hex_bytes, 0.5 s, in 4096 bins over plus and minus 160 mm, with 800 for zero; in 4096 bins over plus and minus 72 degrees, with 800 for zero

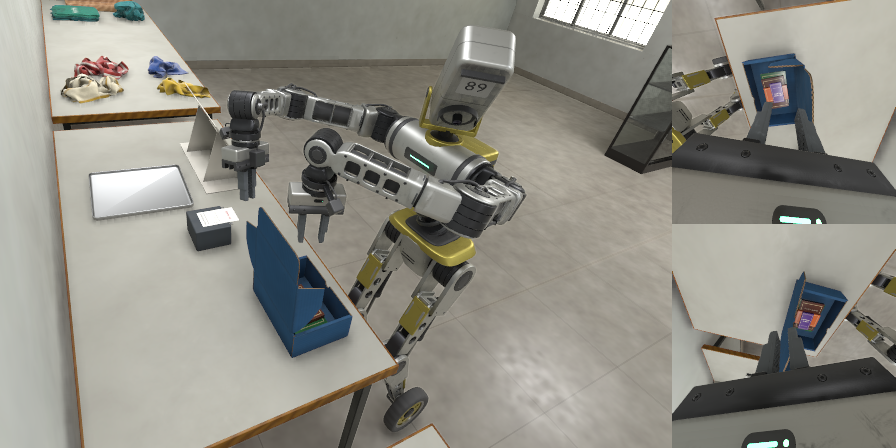R -134 566 865, 9 97 -21, 55 13 82, 13. L 26 556 717, -1 100 0, -99 0 -17, 33. Base. Camera 892, 8 58 81, 99 -14 0

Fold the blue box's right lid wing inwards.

AB48BDB798A96964FEFFE57EAAF7CA7F78035CCAC4800800800
